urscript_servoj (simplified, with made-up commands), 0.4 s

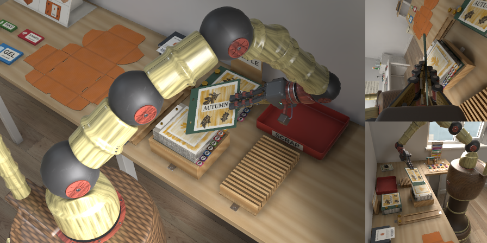R joints 27 52 6 82 39 91 -86, 575 -83 1038, -26 84 -49, 51 -31 -80, 3. Torso joints 319. Base. Camera -253 -620 2075, 49 45 -75, 61 -79 -8
servoj([0.4754, 0.9147, 0.1021, 1.4337, 0.6782, 1.5812, -1.5042])
rq_move(249)
set_torso([0.319])
set_base([0.000, 0.000, 0.0000])

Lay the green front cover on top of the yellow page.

servoj([0.5155, 0.9680, 0.1709, 1.4985, 0.8171, 1.5870, -1.4347])
rq_move(255)
set_base([0.000, 0.000, -0.0001])
